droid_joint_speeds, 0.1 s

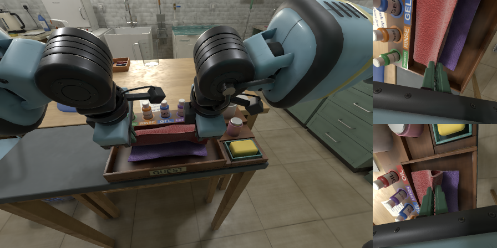R joints 148 30 -96 117 -90 84 -2, 488 -87 77, 35 1 -94, -94 1 -35, 4. L joints 142 30 -90 116 87 -90 -5, 494 89 78, 34 0 -94, -94 2 -34, 4. Torso joints 283. Base. Head -9 42. Camera 234 -13 340, 73 -11 -67, -15 -99 0

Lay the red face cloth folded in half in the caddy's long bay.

[-0.04, 0.03, -0.07, 0.39, -0.31, -0.06, 0.39, 1.00, -0.05, 0.04, -0.07, 0.41, -0.26, 0.03, 0.38, 1.00, 0.000, 0.000, 0.000, 0.00, 0.00, 0.00]
